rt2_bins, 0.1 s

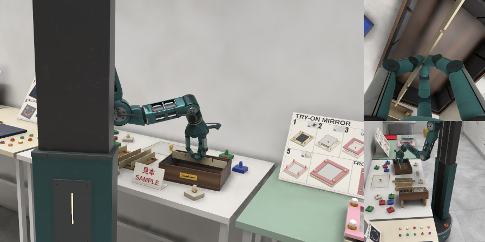R 222 -398 78, 0 -13 -99, -94 35 -4, 0, tips 0 -10 152, 7 4 152, -6 4 151. Base. Camera -1104 -286 538, 97 -3 -23, -1 -100 6

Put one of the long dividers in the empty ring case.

0 128 128 126 128 128 128 251 128 128 128 128 128 128 128 128 128 128 128 128
